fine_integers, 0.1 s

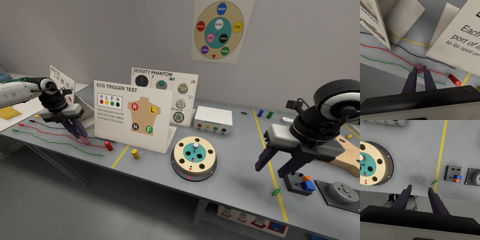R 340 -289 139, 0 0 -100, -32 -95 0, 56. L 553 491 63, 0 0 -100, 24 -97 0, 20. Base. Head 0 41. Camera 155 0 513, 75 0 -66, 0 -100 0
33951,-28903,13893,30996,-5093,-11,5613,55346,49114,6286,-31184,-3792,2,2036,0,0,0,0,7196

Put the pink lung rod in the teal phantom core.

33947,-28937,13898,30999,-5094,-4,5613,55345,49115,10786,-31187,-3802,-11,832,2,2,3,-21,7214
